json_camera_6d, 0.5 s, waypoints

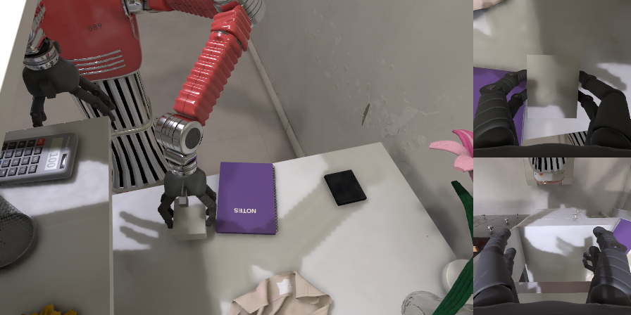R -355 -91 680, -2 58 82, 97 -19 15, 126, tips 18 -74 147, 18 74 147, -18 74 147, -18 -74 147. L -113 146 747, 1 82 57, -100 5 -5, 72, tips 18 45 147, 18 -43 146, -18 -43 147, -18 45 147. Camera 766, 2 -58 -81
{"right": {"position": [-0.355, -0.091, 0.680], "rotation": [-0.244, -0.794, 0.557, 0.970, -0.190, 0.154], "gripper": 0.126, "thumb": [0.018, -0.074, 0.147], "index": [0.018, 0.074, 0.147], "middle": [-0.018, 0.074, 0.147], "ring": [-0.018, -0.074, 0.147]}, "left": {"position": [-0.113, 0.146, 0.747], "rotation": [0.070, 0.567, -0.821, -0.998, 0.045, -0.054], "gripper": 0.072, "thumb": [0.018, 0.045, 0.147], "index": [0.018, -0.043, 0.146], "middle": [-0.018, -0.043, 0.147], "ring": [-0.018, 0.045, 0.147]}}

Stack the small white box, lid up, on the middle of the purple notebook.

{"right": {"position": [-0.355, -0.091, 0.680], "rotation": [-0.244, -0.793, 0.558, 0.970, -0.190, 0.154], "gripper": 0.126, "thumb": [0.018, -0.074, 0.147], "index": [0.018, 0.074, 0.147], "middle": [-0.018, 0.074, 0.147], "ring": [-0.018, -0.074, 0.147]}, "left": {"position": [0.000, 0.078, 0.781], "rotation": [-0.012, 0.564, -0.826, -1.000, -0.023, -0.001], "gripper": 0.057, "thumb": [0.018, 0.038, 0.147], "index": [0.018, -0.030, 0.145], "middle": [-0.018, -0.031, 0.146], "ring": [-0.018, 0.030, 0.146]}}
